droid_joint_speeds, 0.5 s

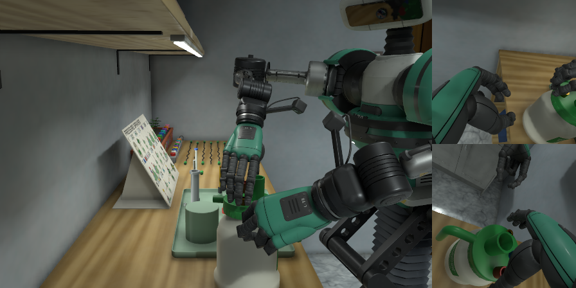R joints 100 24 -97 107 80 -51 22, 413 100 216, 0 -4 -100, 41 91 -4, 96, tips 15 -22 118, 21 116 118, 4 116 120, -12 117 116, -28 114 95. L joints 25 101 -41 116 143 -25 -1, 435 283 211, -4 -73 -69, -100 -1 7, 27, tips 15 -26 124, 24 -68 125, 6 -68 125, -10 -41 66, -21 -39 60. Torso joints 283. Base. Camera 622 859 474, -17 -96 -20, -98 17 1

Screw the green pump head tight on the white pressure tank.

[-0.36, -0.37, 0.41, -0.88, 1.05, -0.85, -2.55, 0.00, 0.000, 0.000, 0.000, 0.000, 0.000, 0.000, 0.000, 0.000, 0.000, 0.000, 0.000, 0.000, 0.000, 0.000, 0.000, 0.00, 0.00, 0.00, 0.00, 0.00, 0.00, 0.00, 0.72, 0.000, 0.000, 0.000, 0.000, 0.000, 0.000, 0.000, 0.000, 0.000, 0.000, 0.000, 0.000, 0.000, 0.000, 0.000, 0.000, 0.000, 0.000, 0.000]
